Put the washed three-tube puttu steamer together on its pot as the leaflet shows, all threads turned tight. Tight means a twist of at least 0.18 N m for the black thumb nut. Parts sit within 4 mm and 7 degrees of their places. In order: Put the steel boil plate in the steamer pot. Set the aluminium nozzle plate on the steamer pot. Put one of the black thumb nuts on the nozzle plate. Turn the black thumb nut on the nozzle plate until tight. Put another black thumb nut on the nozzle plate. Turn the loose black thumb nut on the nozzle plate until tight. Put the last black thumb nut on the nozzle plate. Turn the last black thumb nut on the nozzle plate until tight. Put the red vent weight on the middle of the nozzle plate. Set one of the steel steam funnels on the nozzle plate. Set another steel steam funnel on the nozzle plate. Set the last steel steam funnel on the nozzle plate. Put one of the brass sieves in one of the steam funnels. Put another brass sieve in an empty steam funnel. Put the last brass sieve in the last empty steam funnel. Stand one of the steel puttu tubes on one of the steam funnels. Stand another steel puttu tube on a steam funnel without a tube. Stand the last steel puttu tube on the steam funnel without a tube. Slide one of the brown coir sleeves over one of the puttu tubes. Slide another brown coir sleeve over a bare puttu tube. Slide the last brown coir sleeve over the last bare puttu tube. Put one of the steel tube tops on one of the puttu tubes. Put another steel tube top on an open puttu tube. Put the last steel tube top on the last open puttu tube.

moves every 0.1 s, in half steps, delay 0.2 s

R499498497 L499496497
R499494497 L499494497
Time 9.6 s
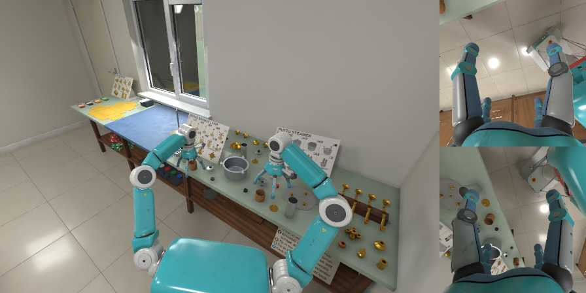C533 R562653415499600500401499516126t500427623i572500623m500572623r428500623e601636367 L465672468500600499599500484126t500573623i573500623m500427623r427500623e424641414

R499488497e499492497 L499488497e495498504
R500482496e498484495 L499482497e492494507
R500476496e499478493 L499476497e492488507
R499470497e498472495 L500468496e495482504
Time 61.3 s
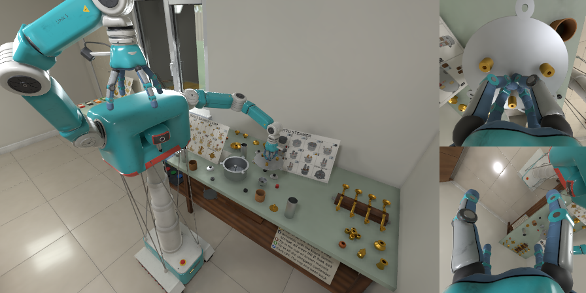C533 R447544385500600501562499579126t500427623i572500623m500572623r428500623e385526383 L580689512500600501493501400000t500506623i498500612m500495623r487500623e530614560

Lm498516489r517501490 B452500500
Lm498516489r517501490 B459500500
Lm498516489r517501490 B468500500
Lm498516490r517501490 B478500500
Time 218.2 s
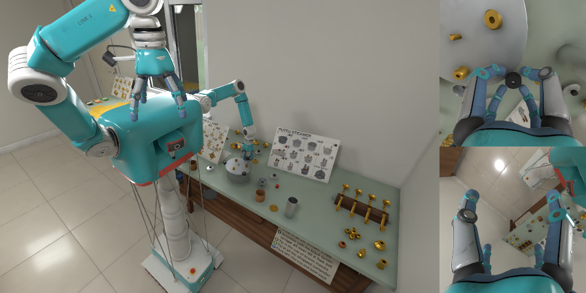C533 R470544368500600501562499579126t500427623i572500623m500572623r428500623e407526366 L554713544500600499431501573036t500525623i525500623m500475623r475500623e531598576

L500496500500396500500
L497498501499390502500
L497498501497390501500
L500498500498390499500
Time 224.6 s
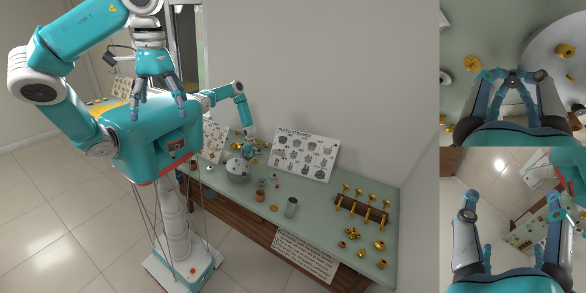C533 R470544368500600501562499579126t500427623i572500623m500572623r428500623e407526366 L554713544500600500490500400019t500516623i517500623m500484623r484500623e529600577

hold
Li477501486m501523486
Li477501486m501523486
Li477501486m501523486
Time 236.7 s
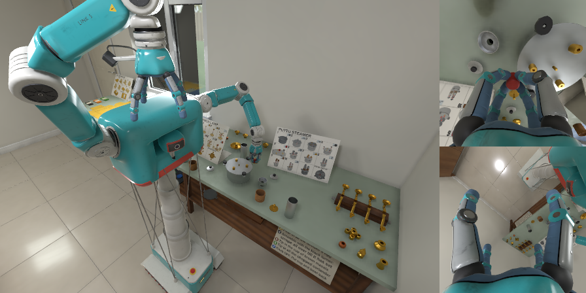C533 R470544368500600501562499579126t500427623i572500623m500572623r428500623e407526366 L558698519500600500414500449014t500514622i513500623m500486623r486500622e536599571

L440512531
L465518520
L483516511
L494510503
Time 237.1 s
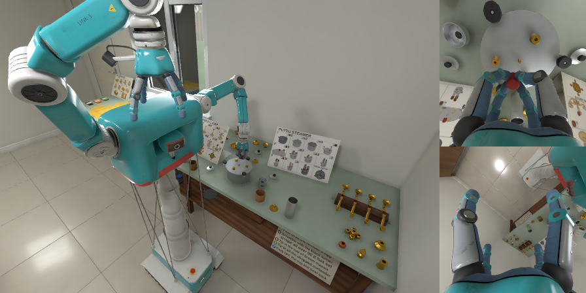C533 R470544368500600501562499579126t500427623i572500623m500572623r428500623e407526366 L540699529500600500414500449014t500514622i513500623m500486623r486500622e531591575

hold
hold
hold
L496502491
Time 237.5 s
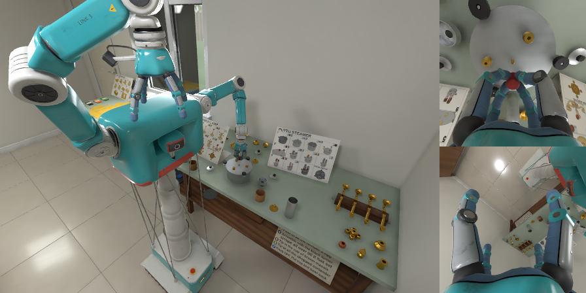C533 R470544368500600501562499579126t500427623i572500623m500572623r428500623e407526366 L538702530500600500414500449014t500514622i513500623m500486623r486500622e530592575

L493506483
L495510484
L497514489
L497518494
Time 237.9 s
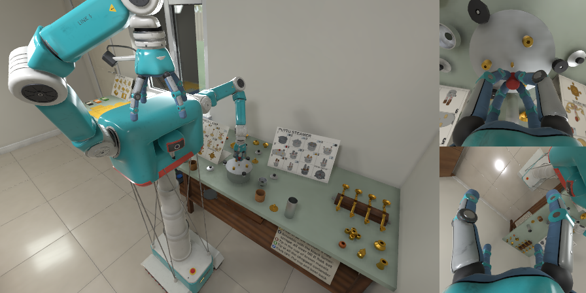C533 R470544368500600501562499579126t500427623i572500623m500572623r428500623e407526366 L537703528500600500414500449014t500514622i513500623m500486623r486500622e531595575

L496520498
L497518501
L499514502
L500514500
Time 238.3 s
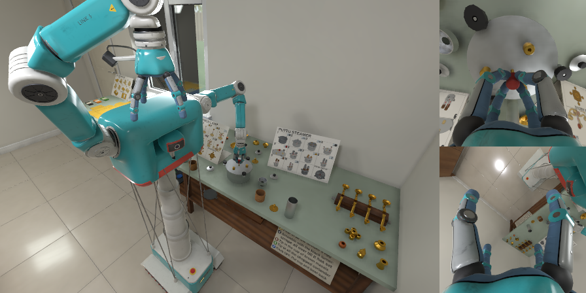C533 R470544368500600501562499579126t500427623i572500623m500572623r428500623e407526366 L537707526500600500414500449014t500514622i513500623m500486623r486500622e531600575

L498516499
Lt500476484i465500470
L497502501
hold
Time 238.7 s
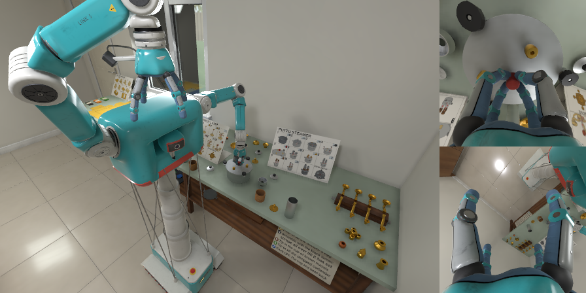C533 R470544367500600501562499579126t500427623i572500623m500572623r428500623e407526366 L537711526500600500414500449014t500514622i513500623m500486623r486500622e531604575

hold
L497502501
L497506501
L497508501
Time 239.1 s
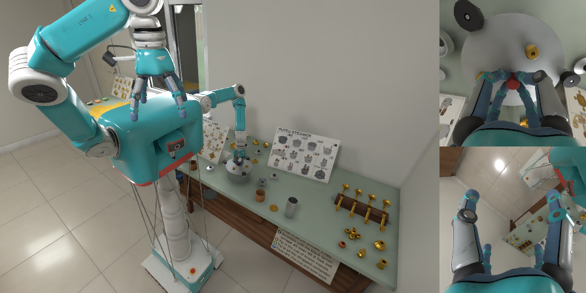C533 R470544367500600501562499579126t500427623i572500623m500572623r428500623e407526366 L537712526500600500414500449014t500514622i513500623m500486623r486500622e531605575

L497508501
hold
hold
L497504501
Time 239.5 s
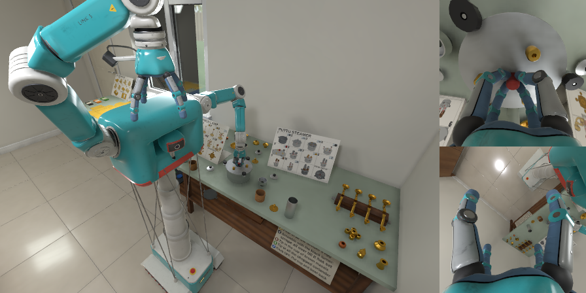C533 R470544368500600501562499579126t500427623i572500623m500572623r428500623e407526366 L537713526500600500414500449014t500514622i513500623m500486623r486500622e531606575

hold
Lt500482488i471500479m501528480r527500481
Lt500493497i489500495m500511495r510500495
Lt500501500i501500500m500499500r499500500
Lt500502500i502500500m500498500r498500500
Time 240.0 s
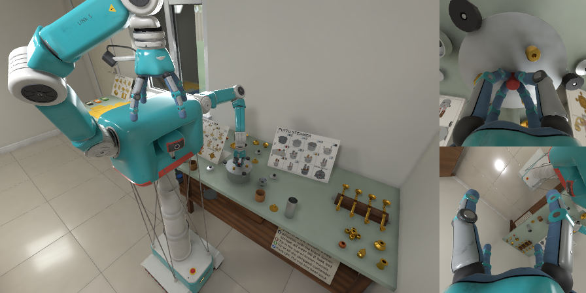C533 R470544367500600501562499579126t500427623i572500623m500572623r428500623e407526366 L537713526500600500414500449014t500514622i513500623m500486623r486500622e531606575

Lt500503500i503500500m500498500r497500500
L499500502t500504500i503500500m500497500r497500500
Lt500513501i514500500m500487500r488500500
Lt500520501i526500499m500475499r481500500
